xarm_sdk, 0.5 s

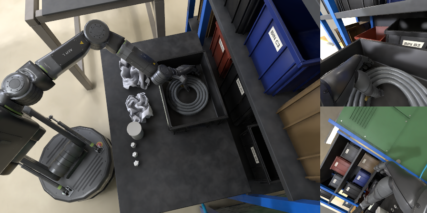R 446 -63 373, -10 98 15, 99 10 3, 96, tips 15 -12 123, 21 106 124, 4 106 125, -13 107 122, -28 104 102. L 477 721 28, 51 10 -85, 5 -99 -9, 87, tips 15 3 124, 21 -99 126, 4 -100 125, -12 -96 121, -27 -93 108. Camera 645 242 968, -23 27 -93, 84 55 -5
right.set_servo_cartesian([446.3, -63.1, 372.7, 10.5, -81.1, -94.7])
right.set_gripper_position(850)
right.move_thumb(14.9, -12.0, 123.1)
right.move_index(21.1, 105.6, 124.2)
right.move_middle(3.9, 106.3, 125.3)
right.move_ring(-12.6, 106.7, 121.6)
right.move_little(-28.1, 104.3, 102.2)
left.set_servo_cartesian([476.6, 720.5, 28.2, -174.0, -30.7, -0.5])
left.set_gripper_position(771)
left.move_thumb(15.2, 2.6, 124.3)
left.move_index(21.0, -99.0, 125.6)
left.move_middle(4.1, -100.1, 125.5)
left.move_ring(-12.3, -95.9, 121.4)
left.move_little(-26.8, -93.0, 107.8)

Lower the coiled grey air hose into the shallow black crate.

right.set_servo_cartesian([446.1, -63.3, 372.9, 10.9, -81.0, -95.1])
left.set_servo_cartesian([476.3, 721.2, 103.4, -174.0, -30.8, -0.5])
left.set_gripper_position(785)
left.move_thumb(15.4, 5.8, 123.9)
left.move_index(20.8, -98.9, 125.5)
left.move_middle(3.9, -98.7, 125.5)
left.move_ring(-12.6, -99.4, 121.3)
left.move_little(-27.4, -98.9, 105.2)
